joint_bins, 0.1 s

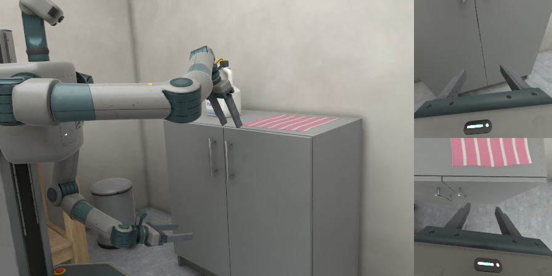R joints 85 2 -72 89 -114 91 47, 645 162 848, 34 25 -91, 59 -81 0, 75. L joints -19 2 -31 92 92 65 100, 432 208 407, 79 55 -26, 57 -82 0, 101. Torso joints 491. Camera 573 -1174 1084, -1 98 -21, 100 0 -6

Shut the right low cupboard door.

done
